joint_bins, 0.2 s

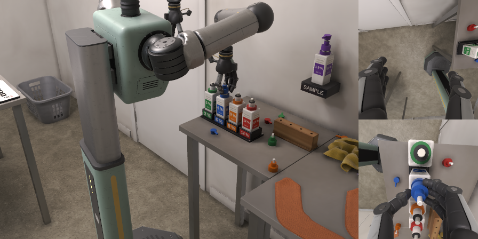R joints 103 3 -106 93 -74 12 162, 479 47 1021, 0 0 -100, 95 31 0, 30, tips 0 -22 145, 23 18 146, 0 26 147, -23 18 146. L joints -16 128 14 114 -68 31 -140, 442 428 1157, 0 0 -100, 0 -100 0, 126, tips 0 76 145, 23 -74 147, 0 -74 147, -23 -74 147. Torso joints 811. Base. Camera -411 -1212 1720, 41 78 -48, 88 -48 -3

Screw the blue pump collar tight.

127 128 129 127 127 128 135 60 128 123 129 128 129 129 128 134 128 128 128 129 128 128 128 128 128 128 128 255 128 128 128 128 128 128 128 128 128 128 128 128 128 128 128 128
